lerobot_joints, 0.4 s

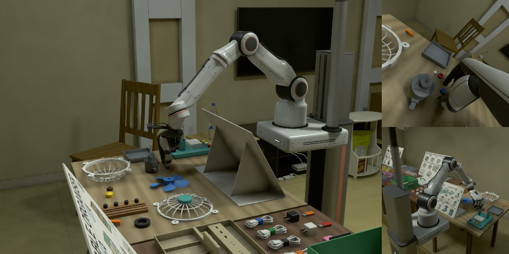R joints -12 47 87 -63 74 107, 678 -13 22, 0 -2 -100, -1 -100 2, 21, tips 21 36 176, 22 96 178, 9 62 106, -14 57 93, -30 56 85. Torso joints 583. Base. Camera 1085 1624 631, -30 -92 -26, -95 31 -1
{"j1.pos": -11.7, "j2.pos": 46.7, "j3.pos": 87.1, "j4.pos": -63.2, "j5.pos": 74.0, "j6.pos": 107.2, "grip.pos": 16, "thumb_x.pos": 21.0, "thumb_y.pos": 36.3, "thumb_z.pos": 176.4, "index_x.pos": 21.9, "index_y.pos": 96.1, "index_z.pos": 177.9, "middle_x.pos": 9.1, "middle_y.pos": 61.7, "middle_z.pos": 105.6, "ring_x.pos": -13.6, "ring_y.pos": 57.3, "ring_z.pos": 93.4, "little_x.pos": -30.4, "little_y.pos": 55.8, "little_z.pos": 84.8, "t1.pos": 583.4, "forward.pos": 0.0, "left.pos": 0.0, "turn_left.pos": 0.0}

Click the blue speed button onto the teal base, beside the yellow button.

{"j1.pos": -11.8, "j2.pos": 46.9, "j3.pos": 87.2, "j4.pos": -63.2, "j5.pos": 73.6, "j6.pos": 107.8, "grip.pos": 15, "thumb_x.pos": 21.2, "thumb_y.pos": 36.8, "thumb_z.pos": 176.4, "index_x.pos": 21.6, "index_y.pos": 96.3, "index_z.pos": 177.9, "middle_x.pos": 9.0, "middle_y.pos": 61.9, "middle_z.pos": 105.2, "ring_x.pos": -13.7, "ring_y.pos": 56.8, "ring_z.pos": 92.8, "little_x.pos": -30.2, "little_y.pos": 55.8, "little_z.pos": 84.9, "t1.pos": 583.3, "forward.pos": 0.0, "left.pos": -0.1, "turn_left.pos": 0.0}
